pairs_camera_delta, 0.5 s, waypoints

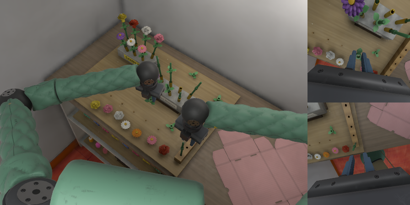R 130 140 1105, 0 53 85, 78 53 -33, 27. L -11 -20 1288, 6 44 90, 90 37 -24, 17. Base. Camera 2017, 0 -56 -83

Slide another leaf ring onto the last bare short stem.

R: position x=+2 y=+41 z=-16 rotation rx=-2.1 ry=+0.0 rz=+0.0 | L: position x=+42 y=-22 z=-19 rotation rx=+2.9 ry=-9.0 rz=-18.2 grip=-1 | base forward=+0 left=+0 turn_left=+0.0
